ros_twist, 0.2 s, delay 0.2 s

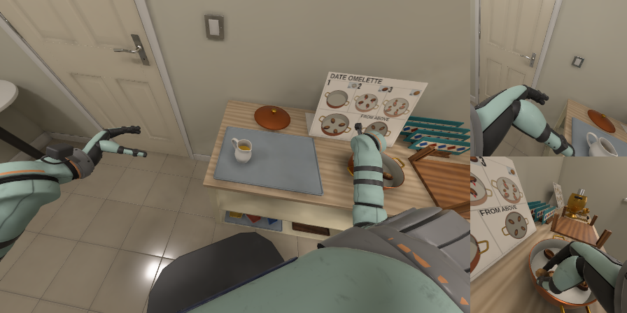R 314 -689 82, 45 -25 -86, -49 -87 -1, 4, tips 13 27 104, 13 50 105, 6 38 53. L 452 107 286, 13 -88 -45, -99 -16 3, 81, tips 13 10 103, 18 -89 104, 3 -89 105. Base. Camera 115 -27 605, 54 -22 -81, -34 -94 3

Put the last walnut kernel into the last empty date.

right_twist: {linear: {x: -0.061, y: -0.155, z: 0.008}, angular: {x: 0.01, y: 0.00, z: -0.68}}
right_gripper: {position: 0.000}
right_thumb: {thumb_x: 0.000, thumb_y: 0.000, thumb_z: 0.000}
right_index: {index_x: 0.000, index_y: 0.000, index_z: 0.000}
right_middle: {middle_x: 0.000, middle_y: 0.000, middle_z: 0.000}
left_twist: {linear: {x: 0.000, y: 0.000, z: 0.000}, angular: {x: 0.00, y: 0.00, z: 0.00}}
left_gripper: {position: 0.081}
left_thumb: {thumb_x: 0.000, thumb_y: 0.000, thumb_z: 0.000}
left_index: {index_x: 0.000, index_y: 0.000, index_z: 0.000}
left_middle: {middle_x: 0.000, middle_y: 0.000, middle_z: 0.000}
cmd_vel: {linear: {x: 0.000, y: 0.000}, angular: {z: 0.00}}
